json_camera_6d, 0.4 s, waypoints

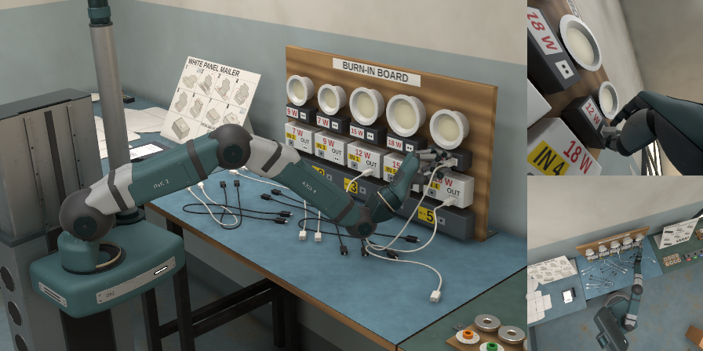R 417 -27 1605, 98 -12 16, -4 -90 -43, 9, tips 13 32 124, 16 65 126, 7 45 64. Base. Camera 802, -5 -92 -38
{"arm": {"position": [0.417, -0.027, 1.605], "rotation": [-0.194, -0.412, 0.890, -0.045, -0.903, -0.428], "gripper": 0.009, "thumb": [0.013, 0.032, 0.124], "index": [0.016, 0.065, 0.126], "middle": [0.007, 0.045, 0.064]}, "base": [0.000, 0.000, 0.000]}

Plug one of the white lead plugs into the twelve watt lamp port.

{"arm": {"position": [0.401, -0.022, 1.592], "rotation": [-0.216, -0.475, 0.853, 0.042, -0.877, -0.478], "gripper": 0.014, "thumb": [0.014, 0.027, 0.124], "index": [0.016, 0.068, 0.125], "middle": [0.007, 0.044, 0.072]}, "base": [0.000, 0.000, -0.001]}
